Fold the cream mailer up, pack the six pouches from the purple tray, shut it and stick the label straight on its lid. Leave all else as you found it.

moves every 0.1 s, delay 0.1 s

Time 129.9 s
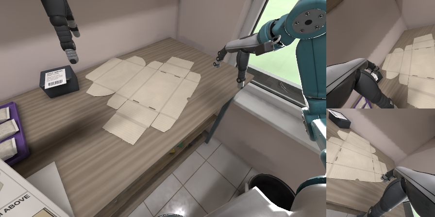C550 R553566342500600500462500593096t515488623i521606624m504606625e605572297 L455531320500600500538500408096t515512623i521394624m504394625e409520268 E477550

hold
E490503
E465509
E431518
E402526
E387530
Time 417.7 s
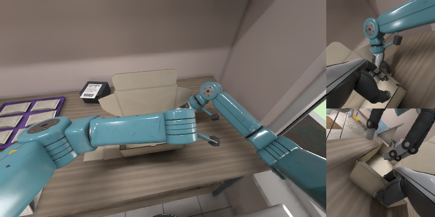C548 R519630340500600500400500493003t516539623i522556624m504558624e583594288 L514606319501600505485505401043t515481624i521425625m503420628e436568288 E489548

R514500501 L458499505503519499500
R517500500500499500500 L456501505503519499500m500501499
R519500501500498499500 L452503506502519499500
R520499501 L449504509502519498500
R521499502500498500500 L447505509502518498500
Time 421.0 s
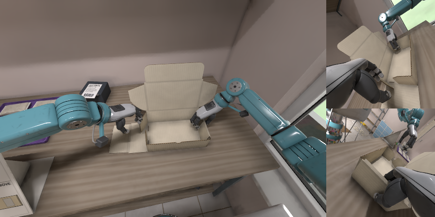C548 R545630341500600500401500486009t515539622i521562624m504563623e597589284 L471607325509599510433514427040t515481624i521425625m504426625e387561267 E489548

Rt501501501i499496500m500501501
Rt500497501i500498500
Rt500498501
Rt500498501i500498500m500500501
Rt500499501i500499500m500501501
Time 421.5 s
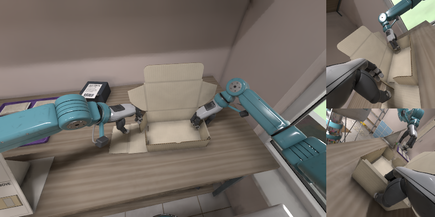C548 R545630341500600500401500486011t515536623i521562625m504563624e597589284 L471607325509599510433514427040t515481624i521425625m504426625e387561267 E489548

Rt500499501
Ri500499500
L501502504500501499500
Ri500499500 L502507516501504499500
L503513525502505499500
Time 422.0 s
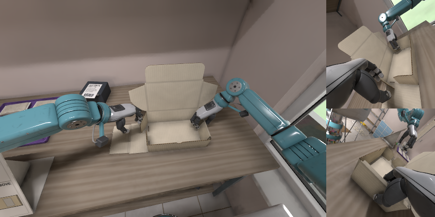C548 R545630341500600500401500486015t515533624i521563625m504563625e597589284 L472608326510599510433514427040t515481624i521425625m504426625e387561267 E489548

Rt500500499i500499500 L503515527502505498500
L502516522501505498500
L501516513
L501514504
L500511498501500500500
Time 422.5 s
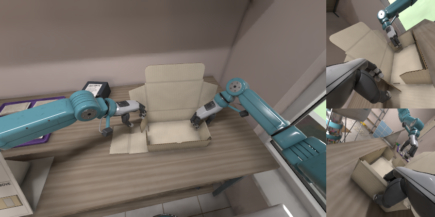C548 R545630341500600500401500486016t515533624i521563626m504563625e597589284 L473615337513599511427517434040t515481624i521425625m504426625e393563272 E489548

Rt500500501 L500508495
L500506494
L501505495
hold
hold
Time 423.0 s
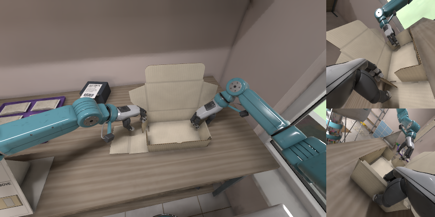C548 R545630341500600500401500486016t515532625i521563626m504563625e597589284 L473619336513598512427518434040t515481624i521425625m504426625e393566270 E489548

Lm500499501
Li500501500
L500496500
L501484499
L507475495m500499500
L521477485500499500500
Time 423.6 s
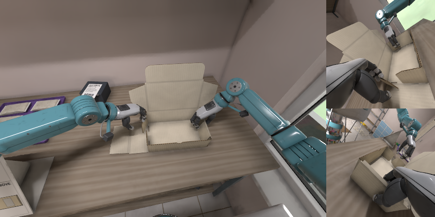C548 R545630341500600500401500486016t515532625i521563626m504563625e597589284 L474615335513598512427518434040t515481624i521426625m504425626e392565270 E489548

L534484478500497500500e511501509
L541490476500497500500e519507513
L546494479500497500500m500501500
L549498484500496500500
L550498488500496500500
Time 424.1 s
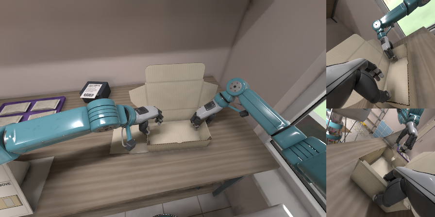C548 R545630341500600500401500486016t515532625i521563626m504563625e597589284 L494609324512598512431518430040t515481624i521426625m504425626e400567276 E489548

L551499491500496500500
L551500492500496500500
L551500493500496500500e549505513
L551501494500497500500e550503510
L551503496500497500500e551504506
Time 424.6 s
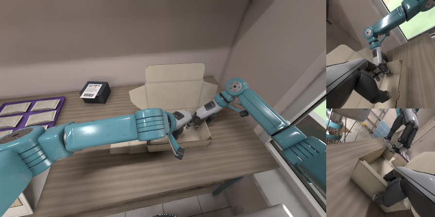C548 R545630341500600500401500486016t515532625i521563626m504563625e597589284 L521609319511599513436517425040t515481624i521426625m504426626e425573284 E489548

L547507498e547505502
L537511500501498500500e537504498
L524513501
L511512500
L502510500
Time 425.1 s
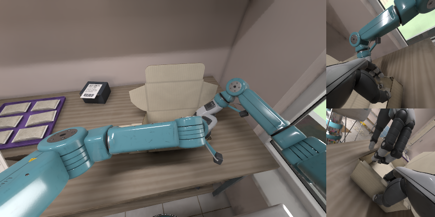C548 R545630341500600500401500486016t515532625i521563626m504563625e596589284 L540614319510599513439517423040t515481624i521426625m504426626e447575285 E489548

L500508500
L500506500
L500503500
Li500499500
hold
hold
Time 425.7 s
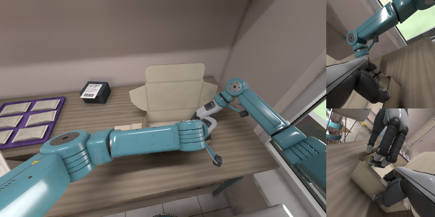C548 R545630341500600500401500486017t515532625i521563626m504563625e597589284 L541616319511598514439518423040t515481624i521426625m504426626e447577284 E489548

Rt501508498i500495499m500498500
Rt503520493i499487496m500494498
Rt504532485i499479491m500490496
Rt505534482i499478489m501490495
Rt505529484
Rt505530484i499478489m501490496
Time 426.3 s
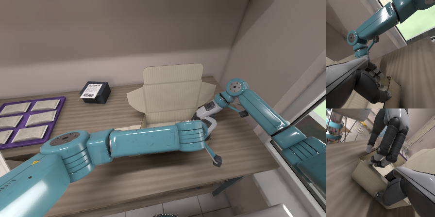C548 R545630341500600500401500486003t515540622i521558624m504559623e596589284 L541616318511598514439518423040t515481624i521426625m504426626e447577284 E489548

R500499500500499500500
Li500499501
hold
hold
Lt500499500
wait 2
Li501498500
hold
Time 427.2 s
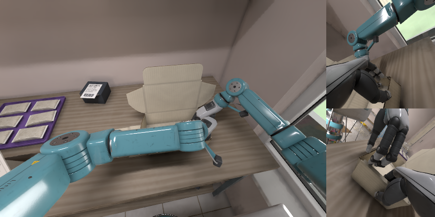C548 R545630341500600500401500485003t515540622i522558624m505558624e596589284 L541616318511598514439518423040t515481624i521426626m504426626e447577284 E489548

Lt499499500
Li500498500
hold
hold
hold
L499502501
hold
Ri498478490m500489495 Li500499500
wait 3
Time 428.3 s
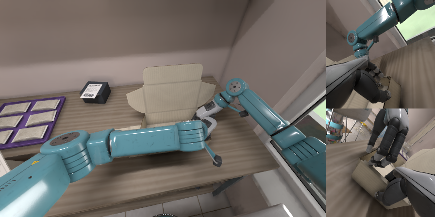C548 R545630341500600500401500485003t514540622i518558624m505558624e596589284 L541617318511598514439518423040t515481624i521425625m504426626e447577284 E489548

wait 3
Li500501500
Rt505529484m500489494
hold
hold
L498505501
L497508502t498500499
L496510503
L495513504499500501500t498500500
Li500501501
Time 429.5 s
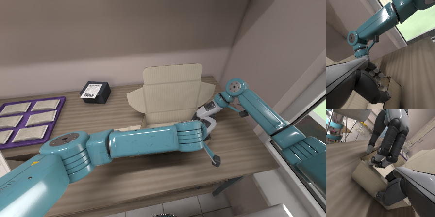C548 R545631341500600500401500485003t514540622i518558624m504558623e596589284 L541617319513598515439519423041t515481624i521425625m504426626e447577284 E489548

Lt499499500m500501499
Lt500494499i500503500m500503499
hold
Rt505526487i502481491m500490495
Rt504520492i502485494m500492496
R500498500t503514495i500489496m500494497
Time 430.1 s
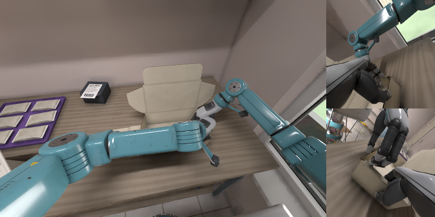C548 R545631341500600500401500485003t515540623i524557624m504558623e596589284 L541617319513598515439520424038t517480624i522425625m504429625e446578283 E489548

Rt501512496i496493498m501496498
Rt502510497i498494498
Rt502508497m500497498 Lt499496500
Rt502507497i499495497 L496512503t499497500
Rt502506498i500495498m500498499
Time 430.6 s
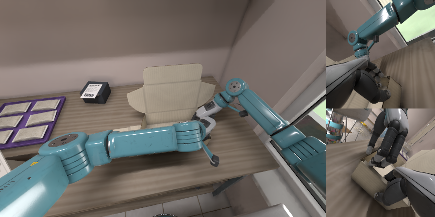C548 R545630341500600500401500485005t514538623i521558625m504558623e596589284 L541617319513598515439520424036t516478624i522425625m504429625e446578283 E489548

Rt502507498i500494498m500497499 Lt499499500
Lt499500500i499501500
Ri499495498
L496511502t499501501i499501501
Rt502506498 L497507502t499501500
Ri500495499 L498503501i500501501
L499499500
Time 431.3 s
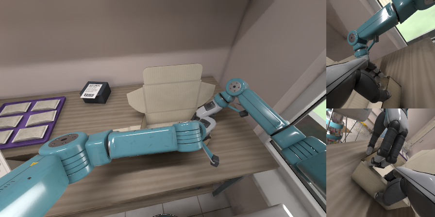C548 R545630341500600500401500485005t514538623i521558625m504559624e596589284 L541617319513598515439520424037t516479624i521425625m504429625e446578283 E489548

L500496499m500497500
L501495499
Lt500501501m500497501
Lt500501500
Lt500501500i500499500
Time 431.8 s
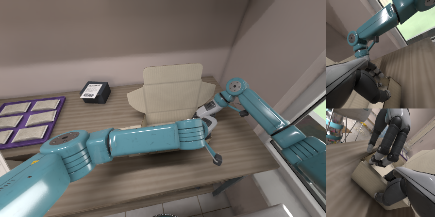C548 R545630341500600500401500485005t515537623i521558625m504558623e596589284 L541615319511598514439518423039t515480624i521426625m504426625e447577284 E489548

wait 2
L500502500
L499504501
L499505501
L499504501
L499505501
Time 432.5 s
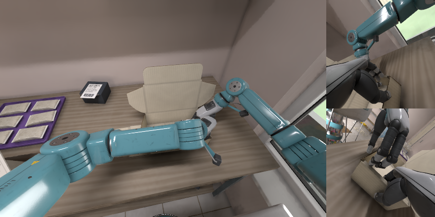C548 R545630341500600500401500485005t515537623i521558625m504558623e596589284 L541616319511598514439517423041t515481624i521425625m504425626e447577283 E489548

L498506501i500501500
L497508501
L497510501
L496512502i499500500
L496513502i499500501
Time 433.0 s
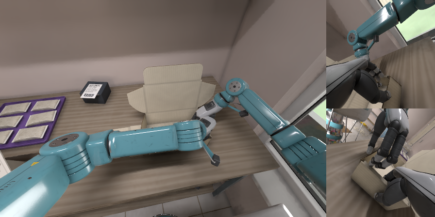C548 R545630341500600500401500485005t514537624i521558625m504558623e596589284 L541617319513598515439519423040t515481624i522426625m504425626e447578283 E489548

L496513502
hold
hold
hold
hold
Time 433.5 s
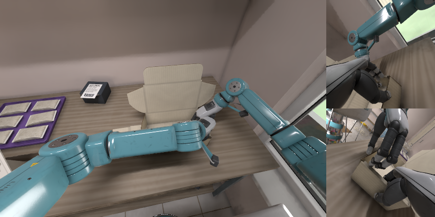C548 R545630341500600500401500485006t514537624i521558625m504558623e596589285 L541617320514598515439520424040t515481624i521426625m504425626e446578283 E489548

Rt501504499i500498499m500499499
Rt500501500i500501500m500499500
Rt500499500m500501500
Rt500498500i500502500m500502500 Lt499500501i499499501
Rt500498500i500502500m500503500
Rt500498500i500503500m500503500
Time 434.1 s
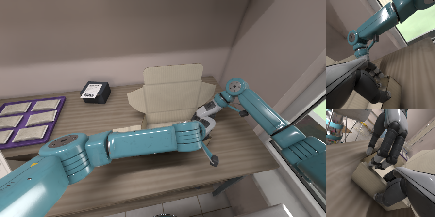C548 R545630341500600500401500485008t514535624i522559625m504559624e596589285 L541617320514598515439521424040t515481624i521426625m504425626e446578283 E489548

Rt501494500i500506500m500505501
Rt501494500
Rm500503501 Lt500499499
Rm500502501 Li500501500
hold
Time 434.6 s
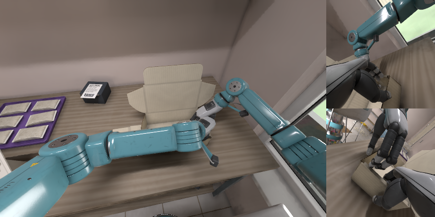C548 R545630341500600500401500485021t514529624i522565625m504565624e596589285 L541617320514598515439521424041t515481625i521425626m504425626e446578283 E489548

Rt501499500
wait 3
Rm501501500 Li500501501
hold
Li501502501
hold
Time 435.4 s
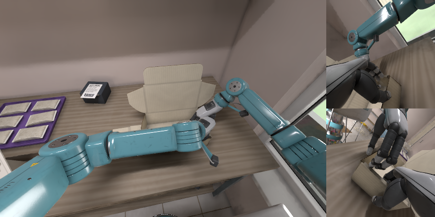C548 R545630341500600500401500485023t515528624i522566625m504567625e597589285 L541617320514598515439521424041t515481624i521425626m504425626e446578283 E489548

Li500502500
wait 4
R500502501 Li500502500
Lt499499500
hold
hold
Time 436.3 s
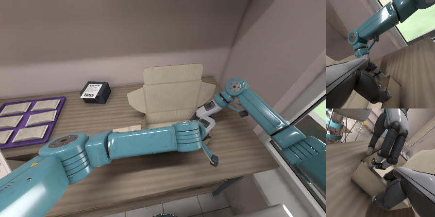C548 R545630341500600500401500485023t515528624i522566625m504567625e596589284 L540617320514598515439521424041t515481624i521425625m504425626e446578283 E489548

L497507501e501496503
L496502501
L494495501t499499500
R500500501 L491489501i499504500
L489484499i499501500
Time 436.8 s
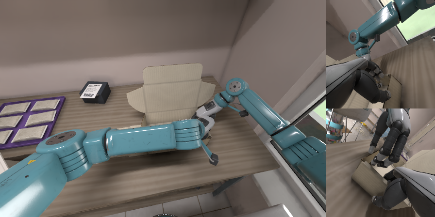C548 R545630341500600500401500485023t515528624i522566625m504567625e596589284 L539616319512598514439518423040t515481624i521426626m504425626e445576284 E489548

L488483498t500501500i500499500
Ri499500500 L491489499
Rt500503500i499498500m500499500
Rt500508498i499495499m500497499 Li500499500
Rt501513497i500492498m500496499
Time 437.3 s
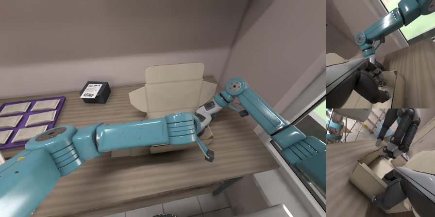C548 R545630341500600500401500485024t515528624i521566625m504567625e596589284 L534610319511598514439517423040t514481624i521426626m504425626e441574285 E489548

Rt501510497i500494498
R500500500t500504499i500496499
Rt500499501i500499500
Rt500501500i500497499
Rt501513496i500489497m500495499
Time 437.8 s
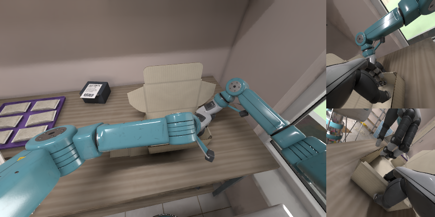C548 R545630341500600500401500485015t515533623i521563625m504563624e596589284 L534610319511598514439517423040t514481624i521426626m504425626e441574285 E489548

Rt503527488i499481492m500491496
Rt504530485i499479491m500490496
Rt504527487i499479491m500491497
Rt504526487m500491497
Rm500490496
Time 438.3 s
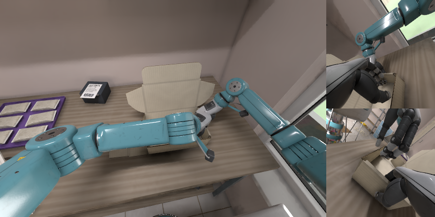C548 R545630341500600500401500485003t515540621i519558624m504559623e596589284 L534610319511598514439517423040t514481624i521426626m504425626e441574285 E489548

Rt505529486i501478490m501489496
Ri502478490
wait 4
Rt503529484m500489494
R500499499
hold
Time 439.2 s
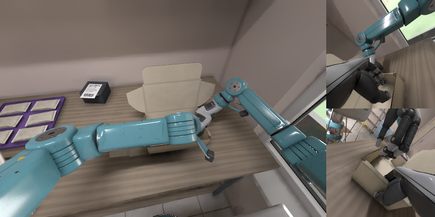C548 R545630341500600500401500485003t516540622i521558624m505558624e596589284 L534610319511598514439517423040t514481624i521426626m504425626e441574285 E489548

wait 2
Rt503523489i499483492m500491495
Rt502516493i499487495m500493496
Rt501512495i500490496m500494497
Rt501510497i500492497m500495498
Rt500508498i500493498m500496498
Rt500507498
Rt500506498i500494498m500497498
hold
Rt500506498i500495498m500497499
hold
L502500501
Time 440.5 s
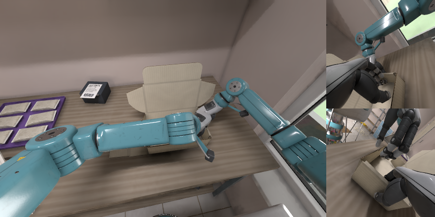C548 R545630341500600500401500485005t515538623i521558624m504558624e596589284 L534610319511598514439517423040t514481624i521426626m504425626e441574285 E489548

Rt500506499 L509504504500497500500
L516508506500495500500
Ri500495499 L514511505500496500500
Rm500496499 L507513503
L502511501
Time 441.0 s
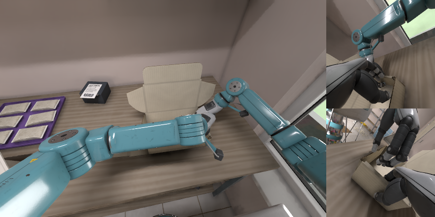C548 R545630341500600500401500485005t515537624i521558625m504558624e596589284 L539614321510599514443517420041t514481624i521426626m504425626e447575284 E489548

L500508501
Rt501508497i499494498m500495498 L499509501t501500500
L497512502
L496515503
L495518504e496504498
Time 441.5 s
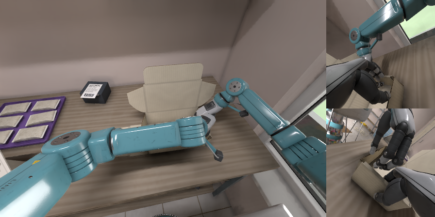C548 R545630341500600500401500485005t515537624i521557625m504557624e597589285 L540615322510599514443517420040t514481624i521426626m504425626e449577284 E489548

L495521505t501500501
L494524506
Lt501500502
R501501502 L501501502500500500500t501501502
L501501502500500500500
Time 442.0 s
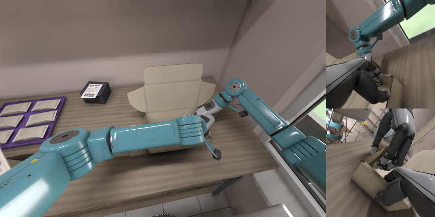C548 R545630341500600500401500485005t514536624i520556625m504556624e597589285 L539616322510599512442515420037t516478623i521426626m504425626e448576285 E489548

L502502502t500504502
Lt500501500
hold
L499503500t500507500i500496500m500496500
L499502497501499500500t500514500i500490500m500491500
